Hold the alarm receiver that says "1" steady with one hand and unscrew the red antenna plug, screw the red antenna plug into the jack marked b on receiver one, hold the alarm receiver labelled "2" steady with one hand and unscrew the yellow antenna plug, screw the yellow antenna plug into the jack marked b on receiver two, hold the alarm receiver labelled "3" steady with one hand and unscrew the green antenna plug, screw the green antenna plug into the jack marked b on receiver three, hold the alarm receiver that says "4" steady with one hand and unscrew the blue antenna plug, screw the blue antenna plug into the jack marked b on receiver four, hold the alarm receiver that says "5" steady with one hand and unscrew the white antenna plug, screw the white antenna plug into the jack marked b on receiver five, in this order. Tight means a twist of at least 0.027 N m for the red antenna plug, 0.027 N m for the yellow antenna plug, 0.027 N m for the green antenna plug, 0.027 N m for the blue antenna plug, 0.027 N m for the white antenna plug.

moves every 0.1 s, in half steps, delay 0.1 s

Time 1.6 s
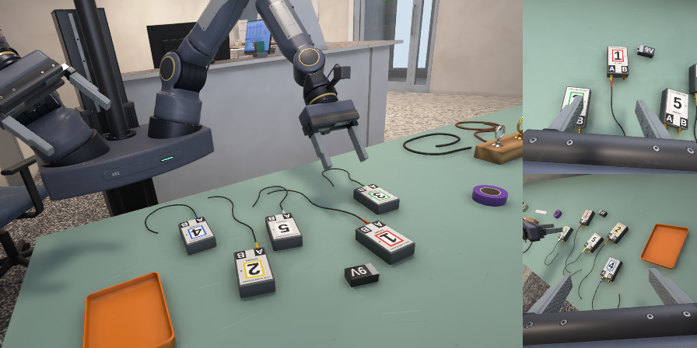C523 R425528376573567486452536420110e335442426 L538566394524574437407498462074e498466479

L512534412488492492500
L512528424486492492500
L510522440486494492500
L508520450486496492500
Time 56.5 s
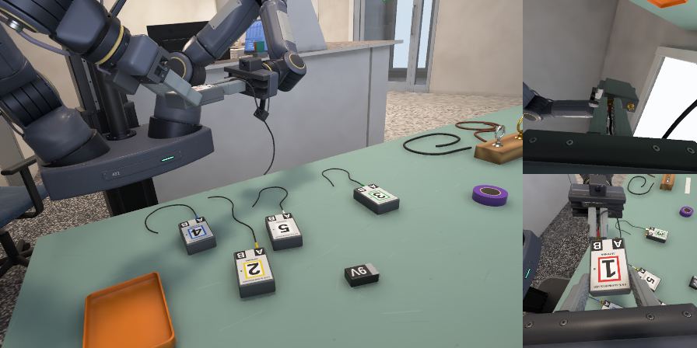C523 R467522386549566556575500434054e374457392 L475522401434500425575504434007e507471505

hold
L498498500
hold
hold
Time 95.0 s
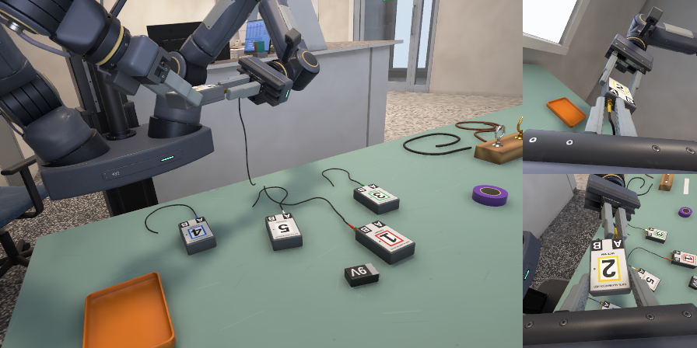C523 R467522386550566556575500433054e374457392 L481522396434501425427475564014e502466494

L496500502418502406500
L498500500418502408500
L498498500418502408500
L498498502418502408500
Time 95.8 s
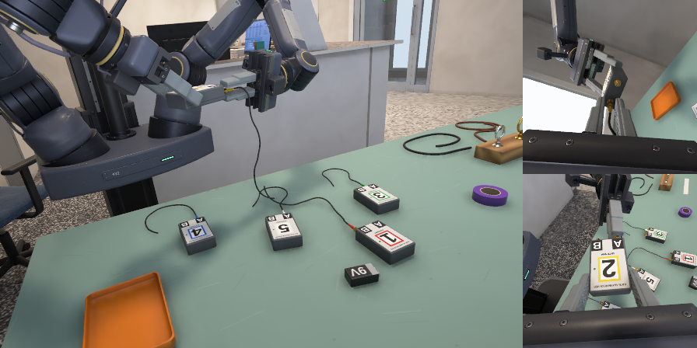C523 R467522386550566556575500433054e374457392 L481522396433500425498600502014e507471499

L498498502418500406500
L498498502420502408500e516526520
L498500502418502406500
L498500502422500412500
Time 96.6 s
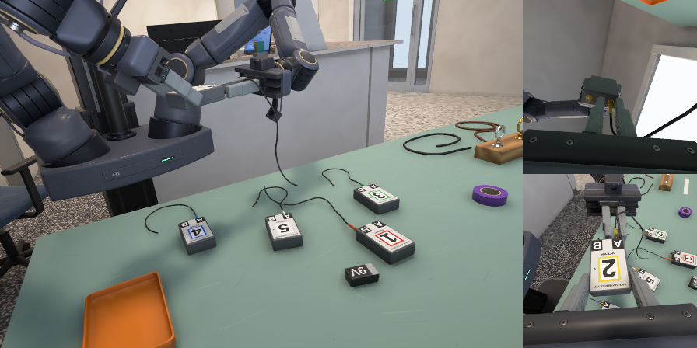C523 R467522386550566556575500433054e374457392 L481522396434501425575502434014e512480506

hold
L498498502
hold
hold
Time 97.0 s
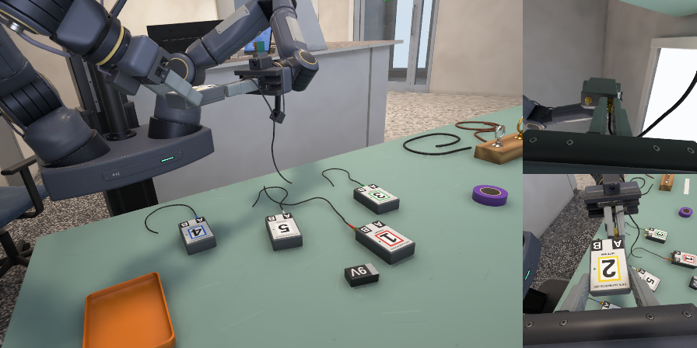C523 R467522386550566556575500434054e374457392 L481522396434501425575500434007e512480506

hold
hold
L498498502532500536500
L498500502566500574500
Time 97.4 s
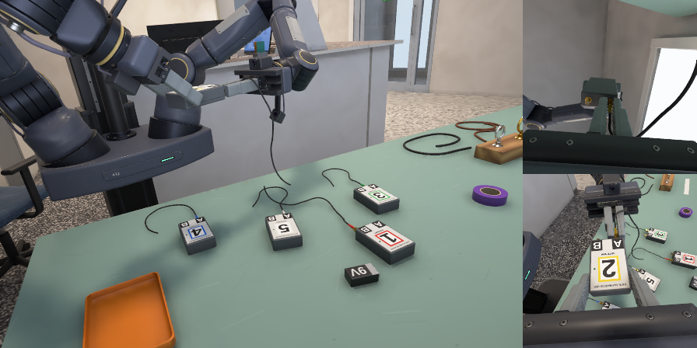C523 R467522386550566556575500434054e374457392 L481522396434501425575503434007e512479506

L496498502582500592500
L496498502582500592500
L498498502580500592500
L498498502580500592500
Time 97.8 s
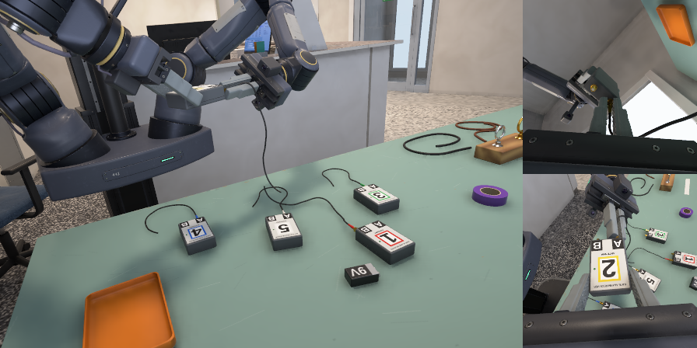C523 R467522386550566557575501434054e374457392 L481522396434501425546579460007e509474502

L498498502580500592500
L496498502580500592500
L496498502582500592500
L498498502582500592500
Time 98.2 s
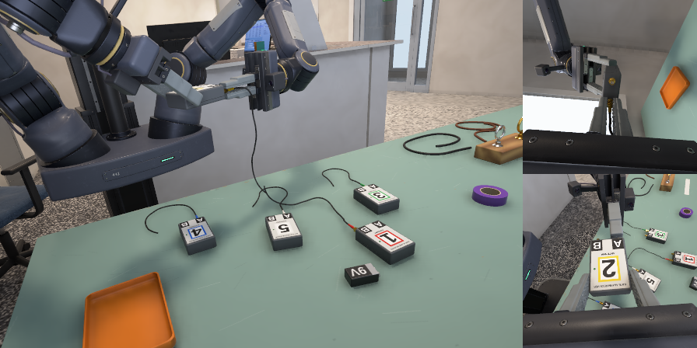C523 R467522386550566557575501434054e374457391 L481522396434501425483597516007e506470498

L498498502580500592500
L498498502580500590500
L498498502582500592500
L498498502582498594500
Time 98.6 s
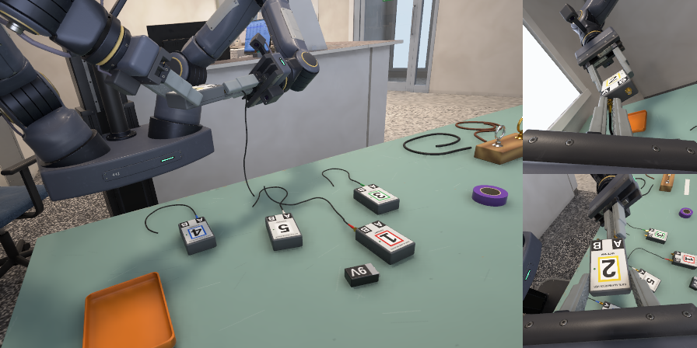C523 R467522386550566557575500434054e374457391 L481522396433501425433543560007e504468495

R498500500498500500500 L498498502582498594500
L498498502582500592500
L498498502580500592500
L498498502580498590500
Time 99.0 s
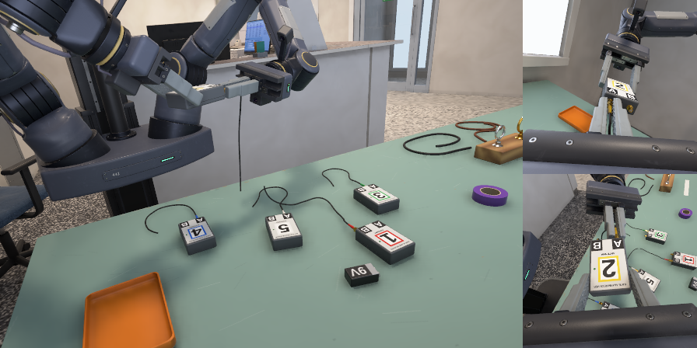C523 R467522386550566557575500434054e374457391 L481522396433501425433455559007e502466493

L498498502580498590500
L498498502580500592500
L500498502580500592500
L500498502580500590500
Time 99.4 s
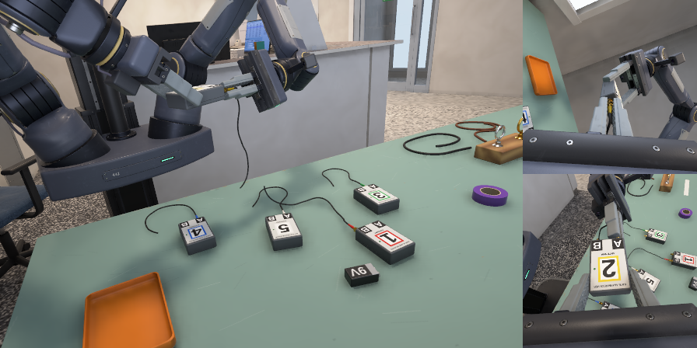C523 R467522386550566556575500434054e374457392 L481522396433501425483402514007e500465491

L498498504570498580500
L498498504556498564500
L500498502534500536500
hold
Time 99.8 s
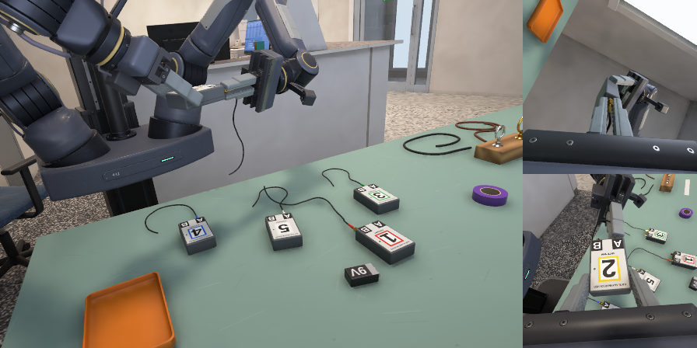C523 R467522386550566557575500434054e374457391 L481522396434500425535412468007e499464489

L498498502502500502500
R496498500
hold
L500498502
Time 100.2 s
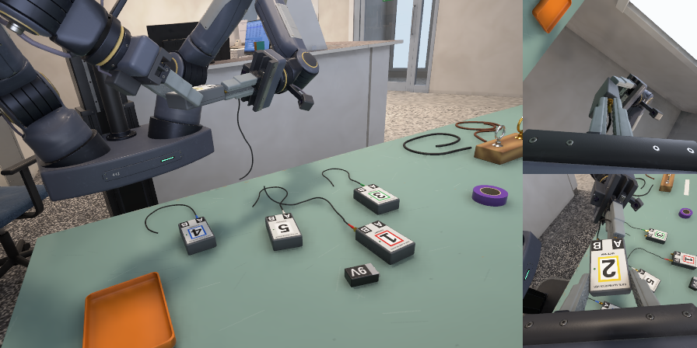C523 R467522386550566557575500434054e374457392 L481522396434501425537414466007e499464489

L500498502500500500510
L500498502500500500507
hold
hold
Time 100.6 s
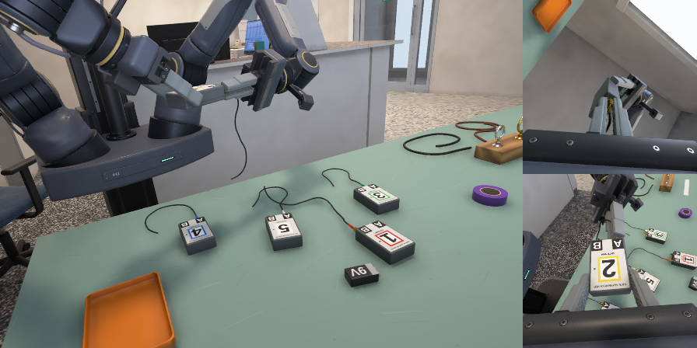C523 R467523386550566556575500434054e374457392 L481522396434501425537414466017e499464489

L498500502492500490500
L498500502464500458500
L498498502434502426500
L496498500422502410500
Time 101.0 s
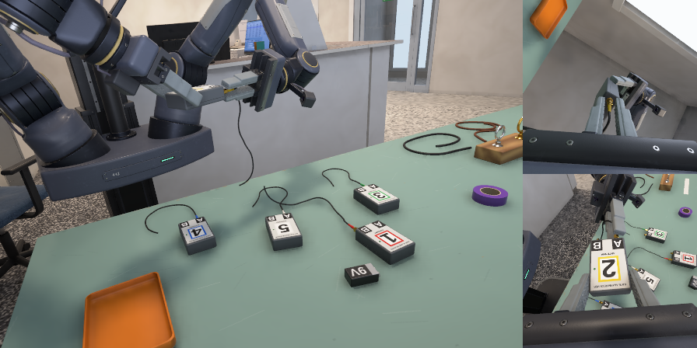C523 R467522386550566556575500434054e374457392 L481522396434501425519403482014e499464490

L498500500420500408500
L496498502418500408500
L498498502420502410500
L498498502418502406500
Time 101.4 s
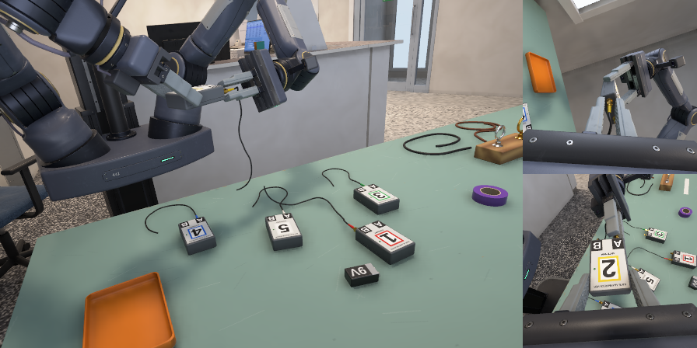C523 R467522386550566556575500434054e374457392 L481522396434501425456419538014e501465492

L498498500418502406500
L498500500420500410500
L498500500418500408500
L498498502420502408500
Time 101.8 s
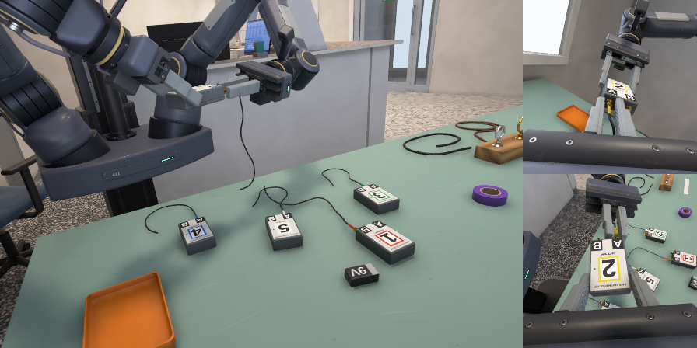C523 R467522386550566556575500434054e374457392 L481522396434501425425496566014e503467494

L498498502420502408500
L498498502418502406500
L498498502420500410500
L498498502418500408500
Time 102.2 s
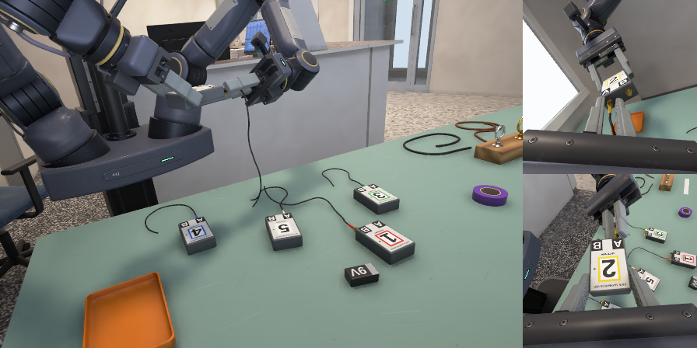C523 R467522386550566556575500434054e374457392 L481522396433501425451575544014e505469497

L498500502418502408500
L498498500420502408500
L498498500420500408500
L498498502420500408500
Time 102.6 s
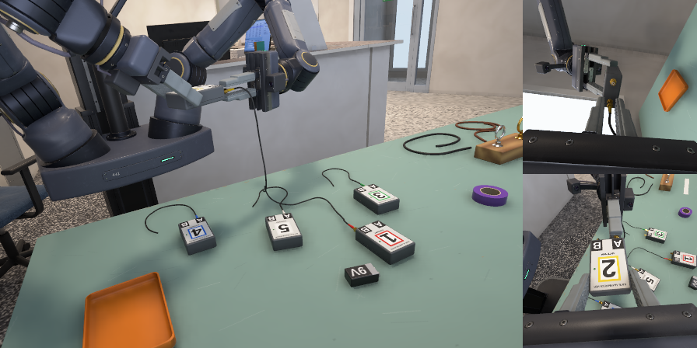C523 R467522386550566556575500434054e374457392 L481522396434501425514598488014e507472500

L498500502420500408500
L498498500418502406500
L498498500422502412500
L496498502430500420500
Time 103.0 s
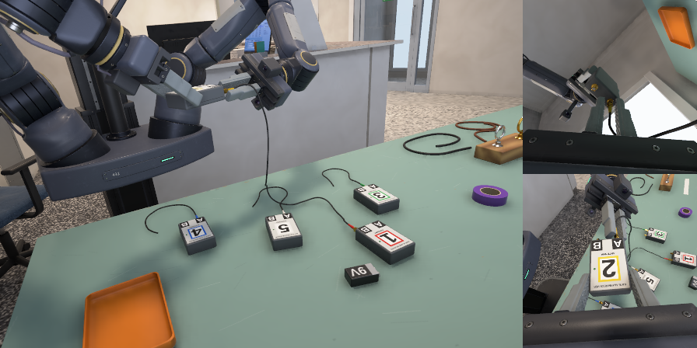C523 R467522386550566556575500434054e374457392 L481522396433501426565548442014e510476504

L496500502444500436486
L498498502468500462500
hold
hold
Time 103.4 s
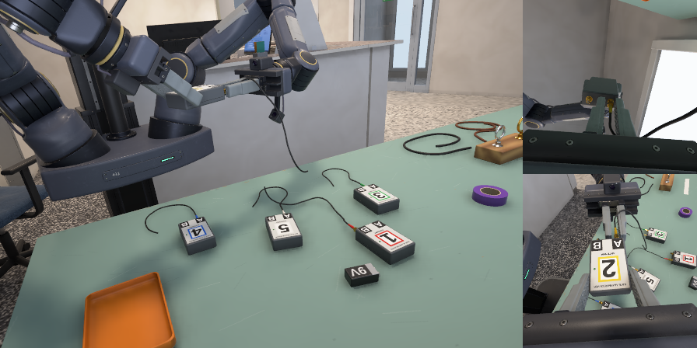C523 R467522386550566556575500434054e374457392 L481522396434501425575500434007e512478506

hold
hold
hold
L496498502532500538500
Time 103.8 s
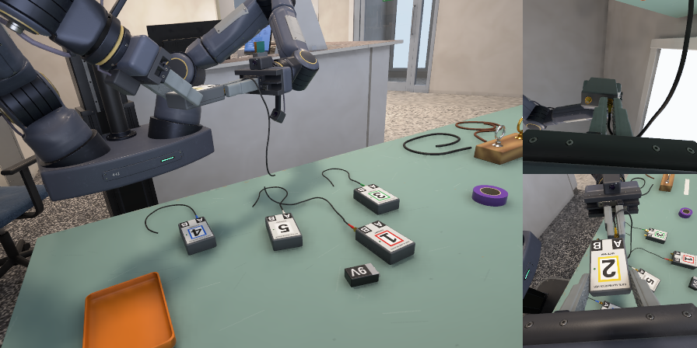C523 R467522386550566556575500434054e374457392 L481522396434501425575500434007e512478506

L496498502566500576500
L498498500580500590500
L498498500578500590500
L498498502580498592500
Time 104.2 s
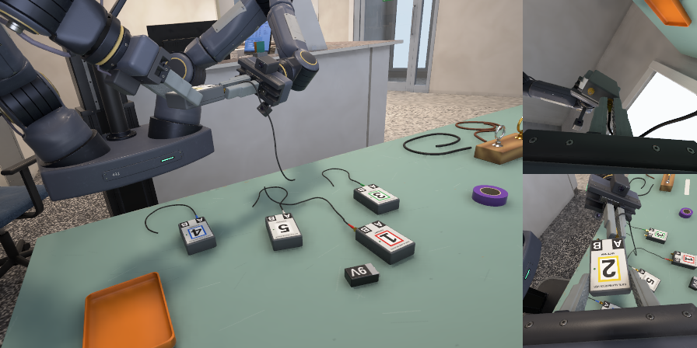C523 R467522386550566556575500434054e374457392 L481522396433501425559563449007e509474502

L498498502582498592500
L496498502582500592500
L498498500580500592500
L498498502580500592500
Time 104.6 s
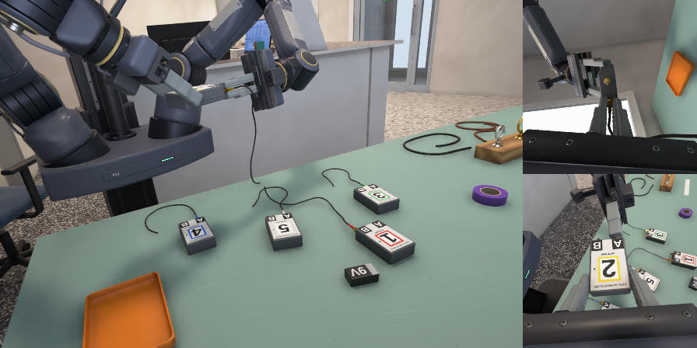C523 R467522386550566557575500434054e374457391 L481522396434501425500600501007e506471499

L498498502580500592500
L498498502582500592500
L498498502582500592500
L498498502582498592500
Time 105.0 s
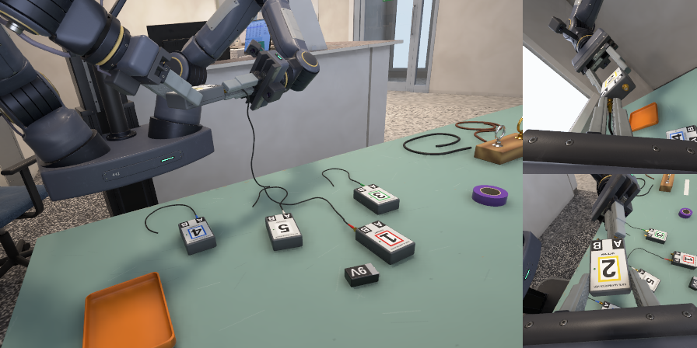C523 R467522386550566556575500434054e374457392 L481522396433501425442562553007e504468496

L498498502580498592500
L498498502580498592500
L498498502580500592500
L498498502580500590500
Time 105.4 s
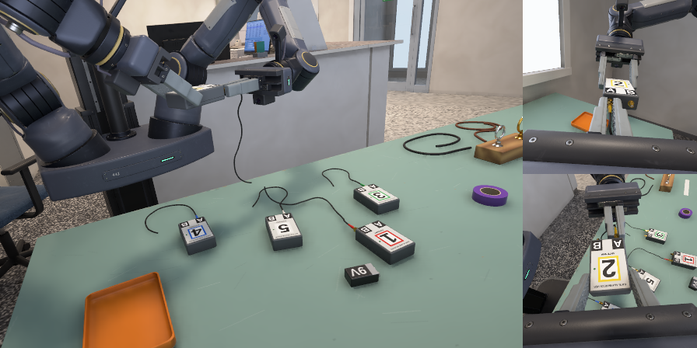C523 R467522386550566557575500434054e374457391 L481522396434501425427476564007e502466493

L500498502580500590500
L500498504580498592500
L500498504580498590500
L500498504580500590500
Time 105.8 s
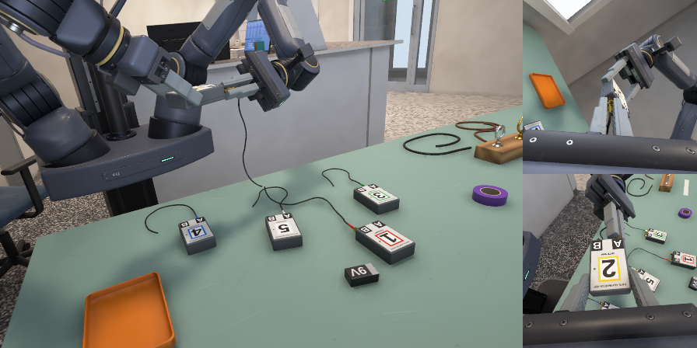C523 R467522386550566556575500434054e374457392 L481522397434500425467410528007e500465491

L500498502580500590500
L498498502570498580500
L498500502558498564500
L498500502534500540500
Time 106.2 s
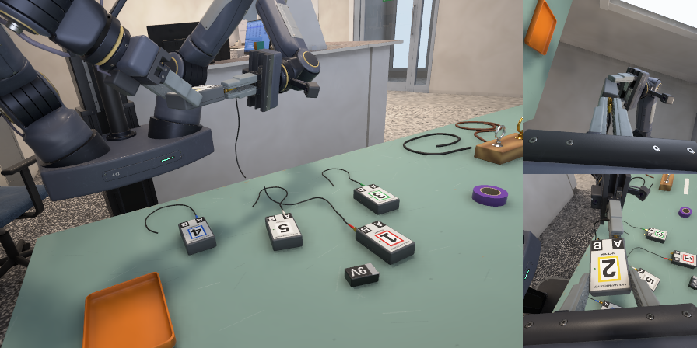C523 R467522386550566556575500434054e374457392 L482522397434501425527407475007e499463490

hold
L498498502502500502500
hold
hold
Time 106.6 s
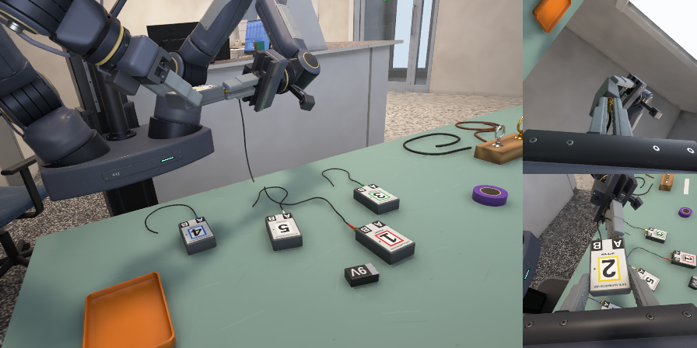C523 R467522386550566556575500434054e374457392 L482522397434501425537414466007e499463489

hold
L502500504
L502500506
L498498512
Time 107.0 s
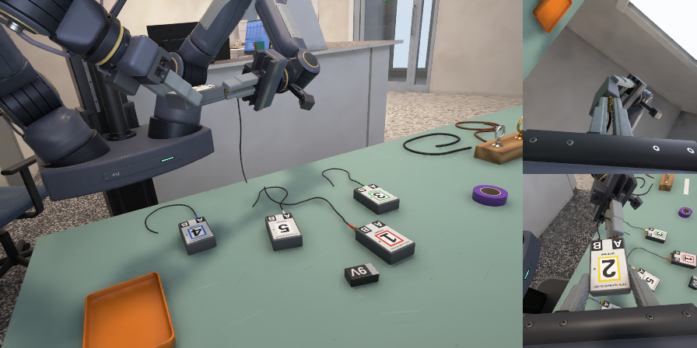C523 R467522386550566556575500434054e374457392 L482522397434501425537414466007e499463490

L490498518
L482498522
L474500524
L474498518
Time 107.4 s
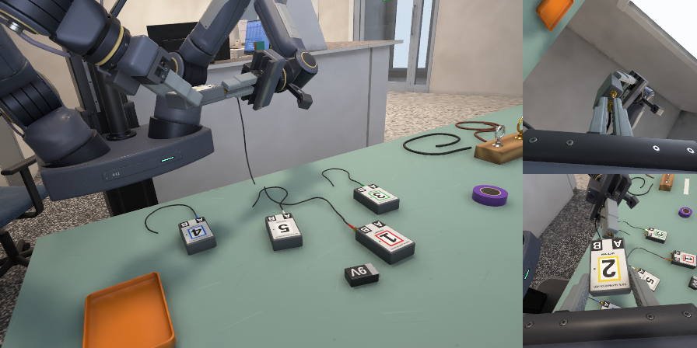C523 R467522386550566556575500434054e374457392 L480522401434501425537414466007e497461492

L480498512
L486498504
L490500500
hold
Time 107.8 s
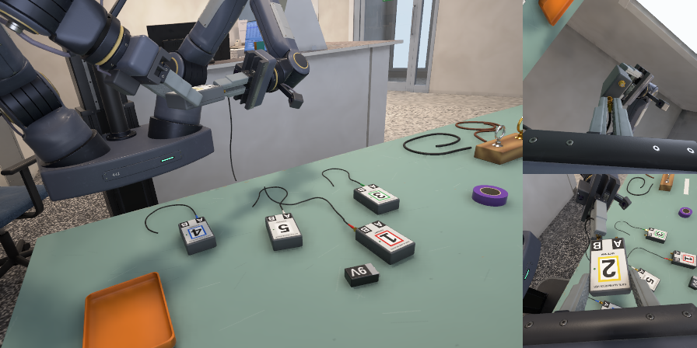C523 R467522386550566556575500434054e374457392 L476522403434501425537414466007e496461493

L498498500
hold
hold
L496500500
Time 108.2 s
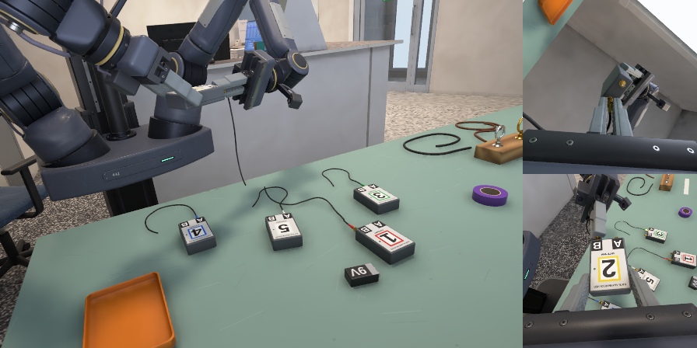C523 R467522386550566556575500434054e374457392 L476522403434501425537414466007e496461493

hold
L496500498
L494498496
L494498496
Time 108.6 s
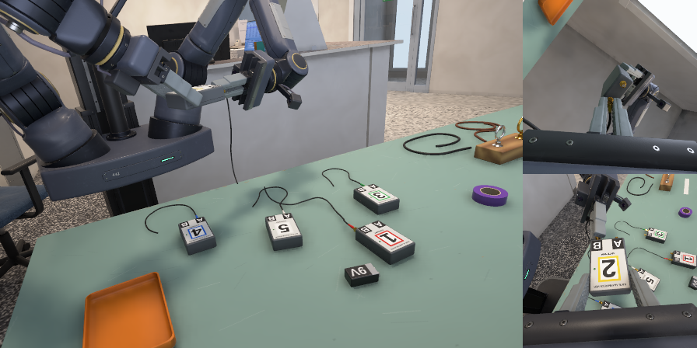C523 R467522386550566556575500434054e374457392 L476522402434501425537414466007e497461492

L492498496
hold
hold
hold
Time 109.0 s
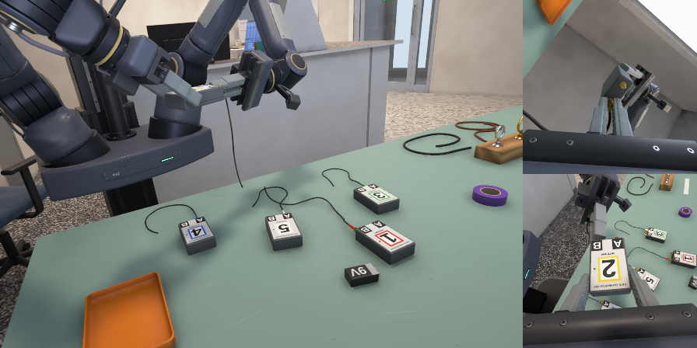C523 R467522386550566556575500434054e374457392 L475522401434501425537414466007e496461492

hold
L496498500468500462500
L496498500434502424500
L496498500418502406500
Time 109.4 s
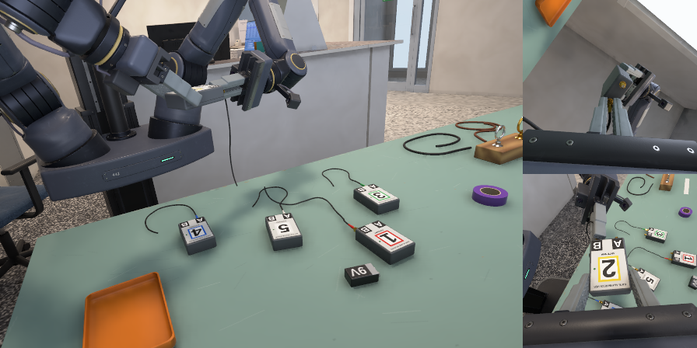C523 R467522386550566556575500434054e374457392 L475522401434501425521404480007e497461493

L498498500418502408500
L496498500418502406500
L498498500420500408500
L496498500420502410500
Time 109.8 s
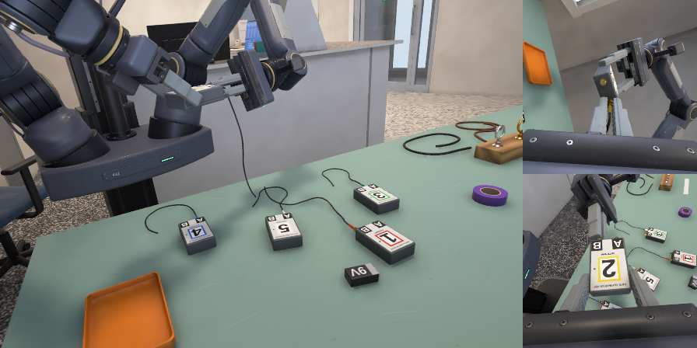C523 R467522386550566556575500434054e374457392 L475522401434501425457418537007e498462495

L498498500418502408500
L498498502420502410500
L496498502418502408500
L496498502418502408500
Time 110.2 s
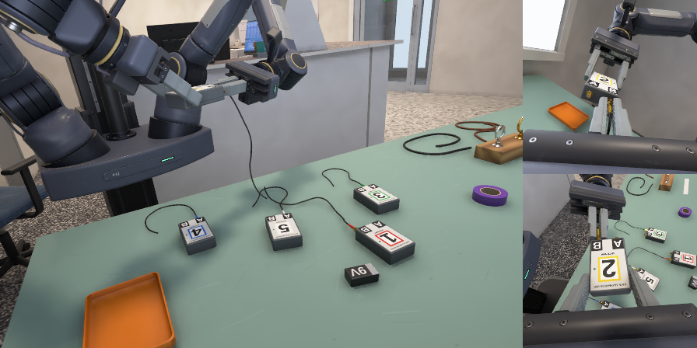C523 R467522386550566556575500434054e374457392 L475522401434501425425493566007e500463497

L496498500418502408500
L498498500418502408500
L498498502418502406500
L498498502418502408500
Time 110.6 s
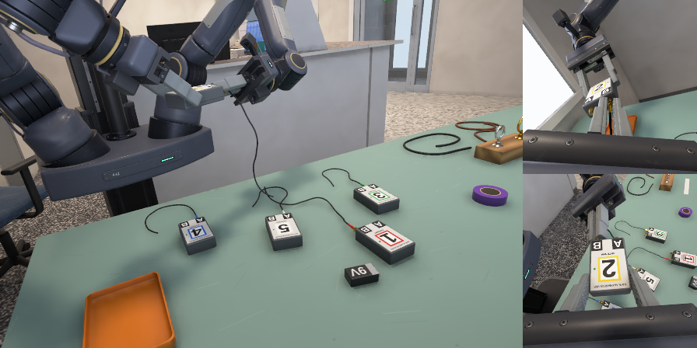C523 R467522386550566556575500434054e374457392 L475522401434501425450574545007e502465499

L498498502420502410500
L498498502418502406500
L498498502418500408500
L498498502418500408500
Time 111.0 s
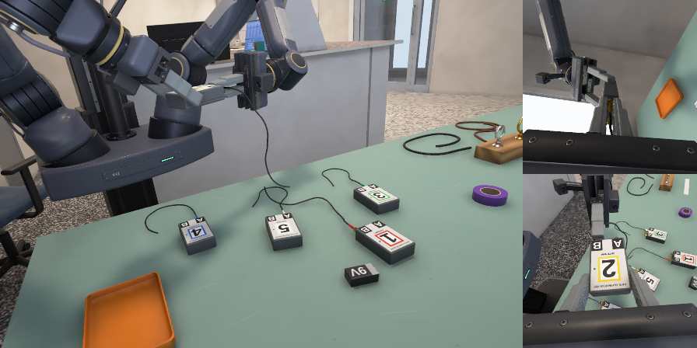C523 R467522386550566556575500434054e374457392 L475522401434501425513599490007e504467501

L498498502420502410500e516518516
L498498502418502406500
L500498502420502408500
L500498504430500420500
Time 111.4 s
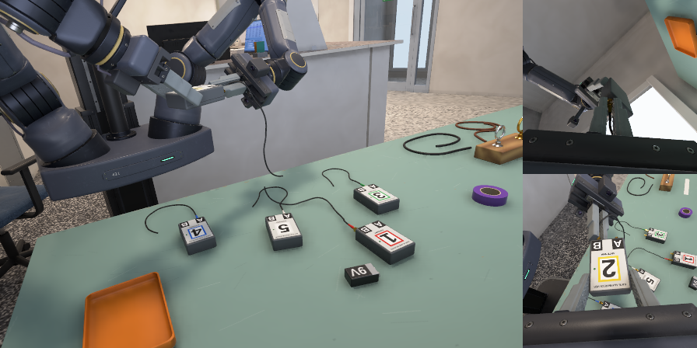C523 R467522386550566556575500434054e374457392 L475522402433501425565550443007e506471505

L500498504442500436500
L498498502466500462500
L500498502488500486500
hold
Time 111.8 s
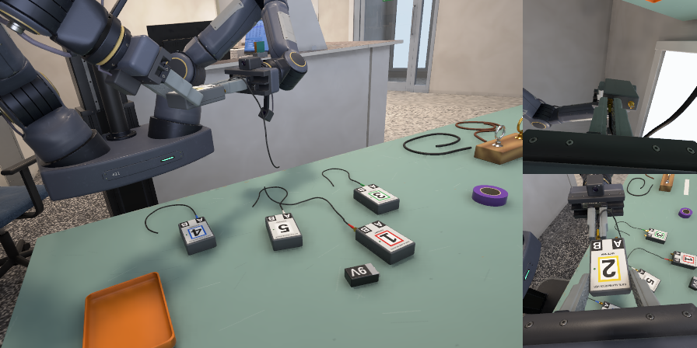C523 R467522386550566556575500434054e374457392 L475522402434501425575501434007e508472507

hold
hold
L498498502500500500510
L498498502500500500507
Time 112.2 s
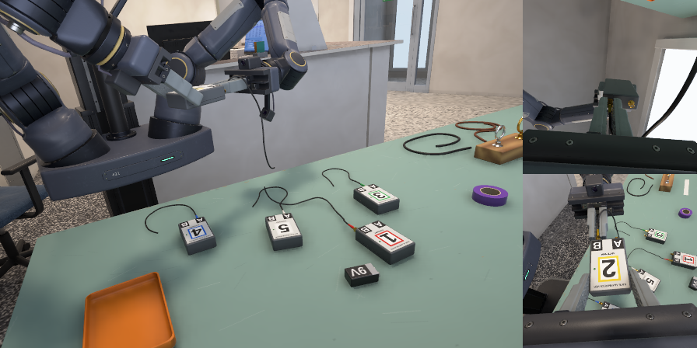C523 R467522386550566556575500434054e374457392 L476522402434501425575500434007e508472507

hold
hold
hold
hold
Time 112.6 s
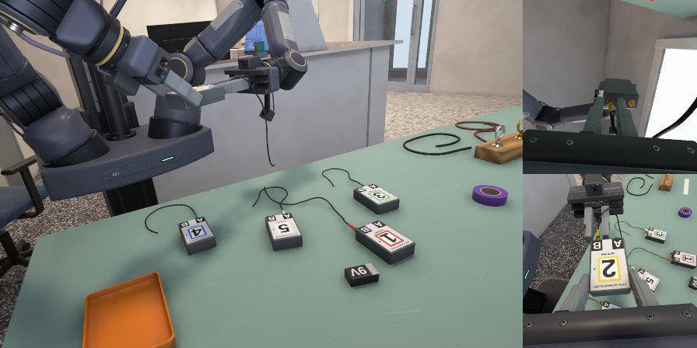C523 R467522386550566556575500434054e374457392 L475522402434501425575500434014e508472507

L498500502510500512500
L498500502540500546500
L498498500566500576500
L498498500578498588500
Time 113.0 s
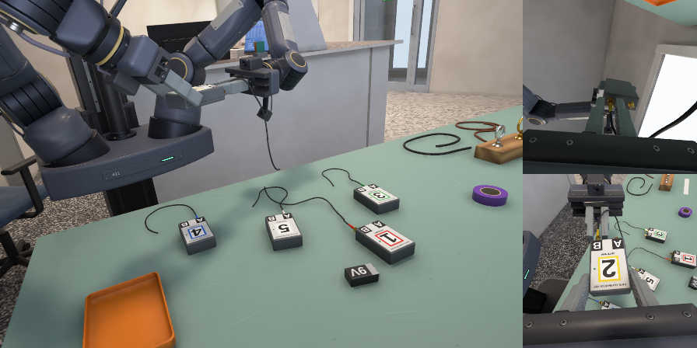C523 R467522386550566556575500434054e374457392 L476522402433501425572528436014e507471505

L498498500582498592500
L498498502582500594500
L498498500582500594500
L498500500580500592500
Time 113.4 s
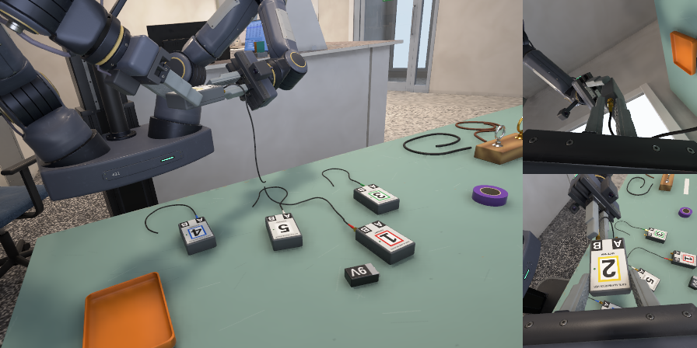C523 R467522386550566556575500434054e374457392 L476522402434501425529592475014e504468502

L496498500582498592500
L496498502580498590500
L496498502582500592500
L498500502580500594500
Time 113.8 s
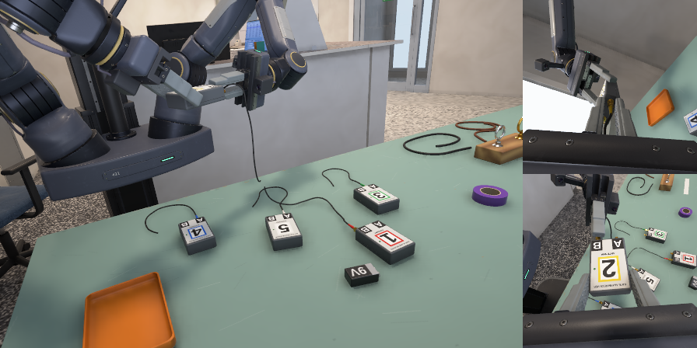C523 R467522386550566556575500434054e374457392 L475522402434501425465588532014e502465499

L498498500582498594500
L498498500580498592500
L498498500580500592500
L498500502580500590500
